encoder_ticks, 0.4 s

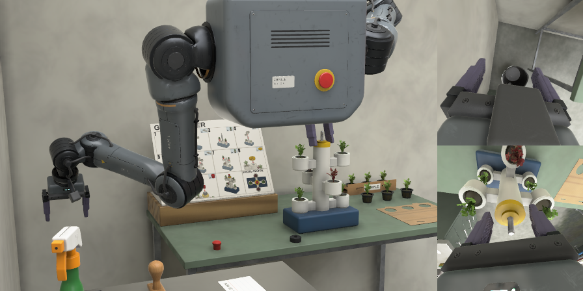R joints 115 41 -136 90 -72 23 -68, 483 -370 292, -20 -7 -98, 34 -94 0, 72. L joints 15 -10 38 104 57 -88 -96, 448 460 151, 43 0 -90, 0 -100 0, 94. Torso joints 558. Base. Camera -1157 541 624, 93 -31 -18, -32 -95 -2
3351,2518,498,3071,1226,2313,1276,72,2218,1930,2480,3230,2698,1044,953,94,558,0,0,2048

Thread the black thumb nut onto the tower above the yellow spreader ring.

3426,2542,500,3145,1195,2326,1305,72,2217,1931,2480,3231,2699,1043,954,94,558,0,0,2048
